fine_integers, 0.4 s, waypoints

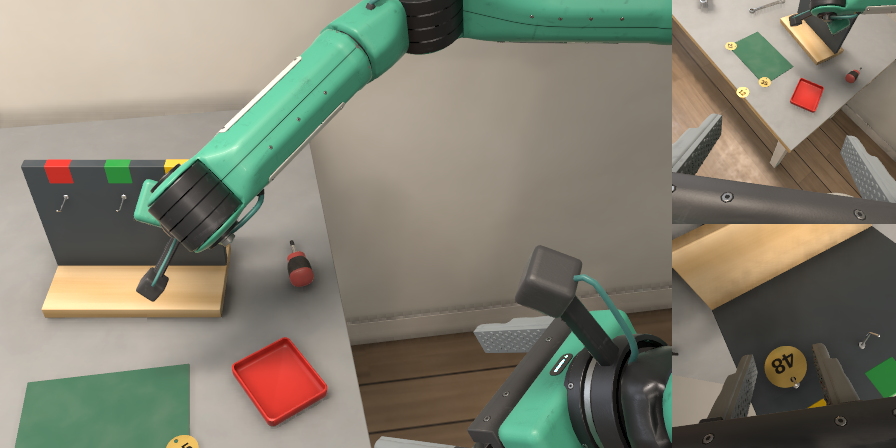R 758 -202 137, 29 -66 -69, 93 3 37, 52. L 469 188 341, 59 -46 -66, -62 -79 1, 110. Camera 538 472 759, 2 -73 -68, -100 -3 0
75750,-20163,13663,17589,15610,-3080,5180,46864,18841,34141,24988,-8561,11170,11000

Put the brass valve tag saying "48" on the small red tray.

75786,-20137,13721,17610,15662,-2942,3580,46854,18826,34143,24990,-8570,11183,11000
